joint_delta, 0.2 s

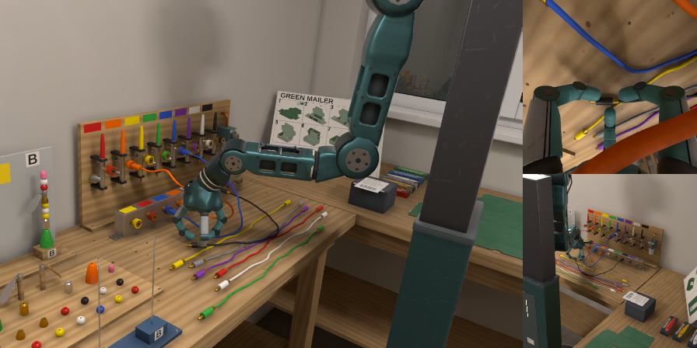R joints -25 -3 92 -11 -51 -163, 403 131 860, -1 0 -100, -98 -19 1, 30, tips 0 -24 136, 20 12 136, -20 12 136. Torso joints 836. Base. Camera -167 1000 1403, 42 -85 -32, -88 -47 10

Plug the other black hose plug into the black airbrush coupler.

R500501485497514504501t500500500i500500500m500500500 B500500500
